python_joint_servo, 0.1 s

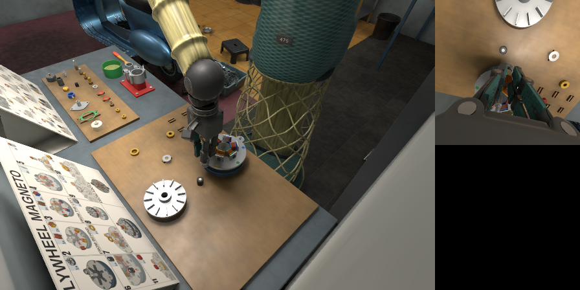R joints 125 19 43 106 -61 -53 82, 707 -34 110, 0 0 -100, -33 -94 0, 13. Torso joints 682. Base. Camera 1115 208 655, -60 -30 -74, -48 88 3
arm.servo_j([2.177, 0.340, 0.757, 1.844, -1.066, -0.931, 1.434])
arm.gripper.move(0.013)
torso.move(0.682)
base.move(0.000, 0.000, 0.000)

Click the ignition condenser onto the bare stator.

arm.servo_j([2.174, 0.339, 0.755, 1.843, -1.068, -0.927, 1.434])
arm.gripper.move(0.000)
